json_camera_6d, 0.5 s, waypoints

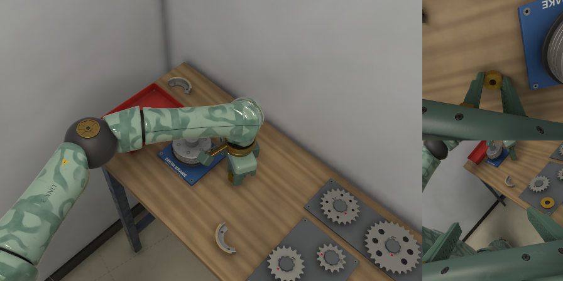R 82 299 518, -37 -23 90, 93 1 38, 110. L 56 82 966, -3 59 81, -30 -78 56, 28. Camera 1673, 3 -58 -82
{"right": {"position": [0.082, 0.299, 0.518], "rotation": [0.098, -0.974, -0.204, 0.926, 0.014, 0.378], "gripper": 0.110}, "left": {"position": [0.056, 0.082, 0.966], "rotation": [-0.955, 0.224, -0.195, -0.296, -0.775, 0.559], "gripper": 0.028}}

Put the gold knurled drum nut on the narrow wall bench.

{"right": {"position": [0.082, 0.299, 0.517], "rotation": [0.098, -0.974, -0.204, 0.926, 0.014, 0.378], "gripper": 0.110}, "left": {"position": [0.056, 0.086, 0.972], "rotation": [-0.961, 0.207, -0.185, -0.276, -0.779, 0.563], "gripper": 0.043}}
